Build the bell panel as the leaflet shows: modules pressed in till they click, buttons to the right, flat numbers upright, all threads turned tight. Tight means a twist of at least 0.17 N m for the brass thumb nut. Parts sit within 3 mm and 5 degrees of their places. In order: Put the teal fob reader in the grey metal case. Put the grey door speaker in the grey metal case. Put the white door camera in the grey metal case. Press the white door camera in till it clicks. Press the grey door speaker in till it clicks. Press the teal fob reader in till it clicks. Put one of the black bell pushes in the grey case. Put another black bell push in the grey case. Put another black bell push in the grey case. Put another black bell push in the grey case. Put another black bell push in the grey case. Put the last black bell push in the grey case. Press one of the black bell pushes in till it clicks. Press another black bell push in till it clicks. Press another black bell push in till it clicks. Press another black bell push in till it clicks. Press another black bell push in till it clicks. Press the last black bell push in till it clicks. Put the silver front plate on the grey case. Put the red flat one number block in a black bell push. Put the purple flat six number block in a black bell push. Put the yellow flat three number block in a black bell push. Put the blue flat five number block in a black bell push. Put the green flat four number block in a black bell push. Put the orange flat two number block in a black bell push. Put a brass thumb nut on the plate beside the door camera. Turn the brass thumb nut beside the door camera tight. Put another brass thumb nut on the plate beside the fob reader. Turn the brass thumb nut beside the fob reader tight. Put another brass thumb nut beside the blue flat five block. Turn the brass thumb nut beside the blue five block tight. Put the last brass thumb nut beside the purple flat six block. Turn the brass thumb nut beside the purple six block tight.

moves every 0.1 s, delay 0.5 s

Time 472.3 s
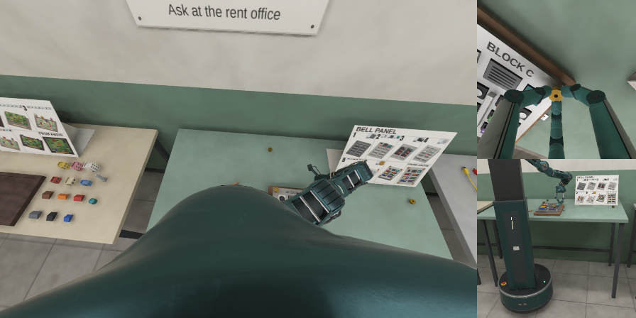C562 R589701310500600498600500494016t500482651i514508651m487507651e554619279 E493562

R499501500501560499500i469477473m531477472
R499501501501560499500t500531479i469477473m531477472
R499501501500559498500i469477473m531477472
R499501501500556498500i470477473m531477472
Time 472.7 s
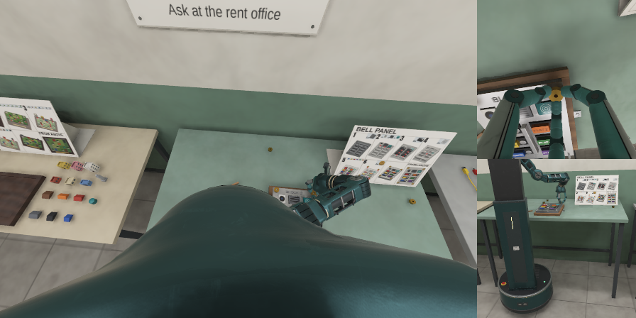C562 R589701310500600499562499421016t500482651i514508651m487507651e542633268 E493562

R500500501501543498500i470477474m531477473
R500500501501522498500i470477474m531477473
Ri470477474m531477473
Ri470477474m531477473
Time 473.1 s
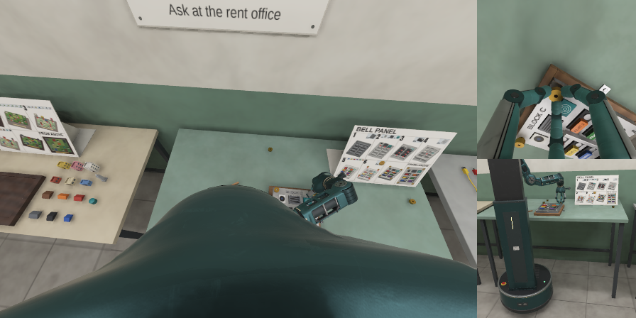C562 R589701310498600499482499402016t500482651i514508651m487507651e528641262 E493562

Rt500529482i472478477m528478476
Rt500516492i485488490m516487490
Rt500500499i499500500m501500500
Rt500499500i501500500m499500500
